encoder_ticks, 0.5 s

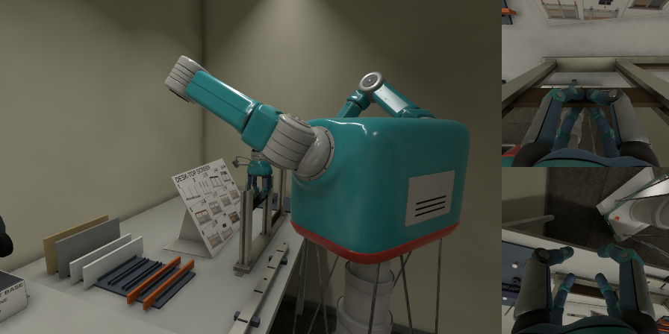R joints 126 45 -137 121 -69 34 152, 382 -197 147, 0 0 -100, -16 99 0, 49, tips 0 -31 123, 32 0 123, 0 31 123, -31 0 123. L joints 114 55 -107 129 -77 60 80, 333 154 202, -2 0 -100, 99 -12 -2, 9, tips 0 11 121, 12 0 121, 0 -11 121, -11 0 121. Torso joints 397. Base. Camera -404 637 477, 84 -51 -19, -51 -86 3
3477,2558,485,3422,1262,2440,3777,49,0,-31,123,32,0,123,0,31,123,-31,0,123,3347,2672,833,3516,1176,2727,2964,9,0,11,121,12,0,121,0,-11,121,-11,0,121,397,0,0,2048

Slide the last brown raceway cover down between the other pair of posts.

3481,2561,486,3424,1265,2444,3775,49,0,-32,123,32,0,123,0,31,123,-31,0,123,3219,2566,740,3475,963,2629,3074,0,1,-3,112,-12,-3,104,3,10,106,7,-3,109,394,0,0,2048
